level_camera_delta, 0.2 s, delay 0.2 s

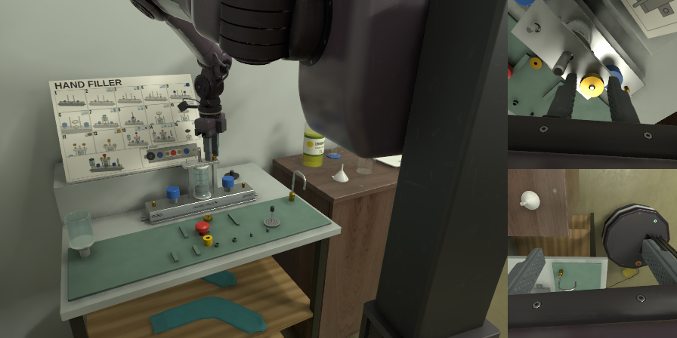R 428 169 1003, 0 100 -1, 54 -1 -84, 110. L -126 360 975, 0 100 0, 36 0 93, 34. Camera 531, 0 39 92, 100 -1 0

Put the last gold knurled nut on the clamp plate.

R500500501 L500474497500489500506
